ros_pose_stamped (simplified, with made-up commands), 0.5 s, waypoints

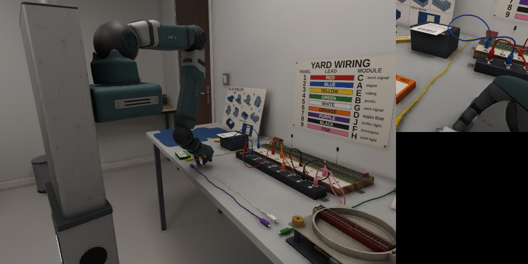R 438 164 15, 14 50 -86, 96 -27 0, 2, tips 15 34 125, 16 58 126, 6 44 73. Base. Camera -174 -684 417, 56 79 -24, 81 -59 -4
pose: {position: {x: 0.4379, y: 0.1642, z: 0.0150}, orientation: {x: -0.768, y: -0.581, z: -0.215, w: 0.162}}
gripper: {position: 0.0022}
thumb: {thumb_x: 0.0154, thumb_y: 0.0339, thumb_z: 0.1248}
index: {index_x: 0.0158, index_y: 0.0583, index_z: 0.1256}
middle: {middle_x: 0.0061, middle_y: 0.0438, middle_z: 0.0734}
base: {forward: 0.0000, left: 0.0000, turn_left: 0.000}

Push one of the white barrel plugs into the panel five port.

pose: {position: {x: 0.4366, y: 0.1629, z: 0.0111}, orientation: {x: -0.766, y: -0.455, z: -0.391, w: 0.230}}
gripper: {position: 0.0000}
thumb: {thumb_x: 0.0150, thumb_y: 0.0348, thumb_z: 0.1246}
index: {index_x: 0.0160, index_y: 0.0572, index_z: 0.1258}
middle: {middle_x: 0.0061, middle_y: 0.0438, middle_z: 0.0725}
